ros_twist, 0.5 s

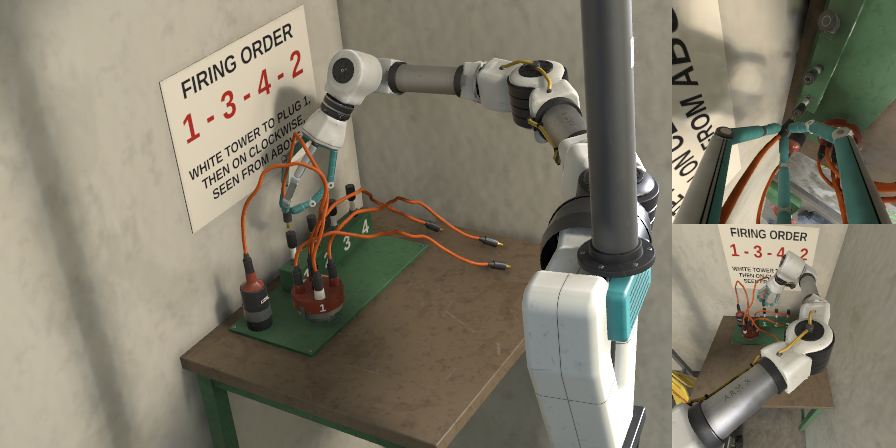R 716 -460 191, 43 35 -83, -86 43 -26, 12, tips 0 -12 199, 11 7 199, -10 6 199. Base. Camera -255 1058 1125, 44 -76 -48, -89 -43 -13

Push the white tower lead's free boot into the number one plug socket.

twist: {linear: {x: 0.000, y: 0.000, z: -0.003}, angular: {x: 0.00, y: 0.00, z: 0.00}}
gripper: {position: 0.000}
thumb: {thumb_x: 0.000, thumb_y: 0.000, thumb_z: 0.000}
index: {index_x: 0.000, index_y: 0.000, index_z: 0.000}
middle: {middle_x: 0.000, middle_y: 0.000, middle_z: 0.000}
cmd_vel: {linear: {x: 0.000, y: 0.000}, angular: {z: 0.000}}
